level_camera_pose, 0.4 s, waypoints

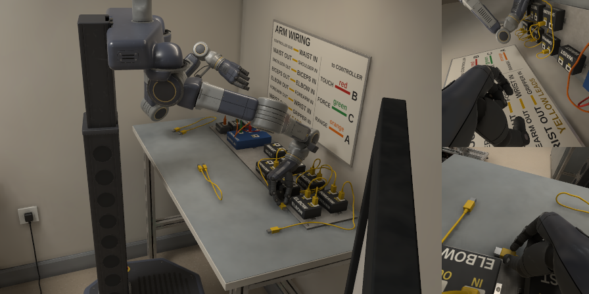R 231 816 1306, 12 90 -41, -97 1 -26, 0, tips 19 38 125, 16 61 125, 6 44 72, -10 40 64, -21 39 58. L 129 586 1788, 83 53 19, -22 1 98, 24, tips 16 -20 107, 16 -74 107, 6 -44 74, -10 -40 66, -21 -39 60. Base. Camera 1637, 1 43 90, 100 -3 0
R558704577512590459403501474000t500500500i500500500m500500500r500500500l500500500 L532646697583553519478501598024t500500500i500500500m500500500r500500500l500500500 B500500500

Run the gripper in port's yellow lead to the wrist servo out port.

R553704575508591458402500483000t496509498i501492498m500500497r500501498l500501498 L532646697583553519478500598024
